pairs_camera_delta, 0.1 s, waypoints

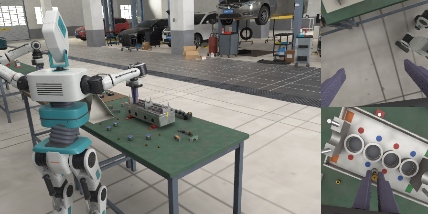R -194 -46 2208, 5 95 31, 82 14 -56, 12. L -873 -192 2094, 5 95 31, 53 23 -82, 128. Base. Camera 763, -5 -95 -30

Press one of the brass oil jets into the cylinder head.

R: position x=+1 y=+11 z=+3 rotation rx=-0.2 ry=-0.4 rz=-0.4 grip=-12 | L: position x=+0 y=+0 z=+0 rotation rx=-0.2 ry=-0.1 rz=-0.5 | base forward=+0 left=+0 turn_left=+0.0
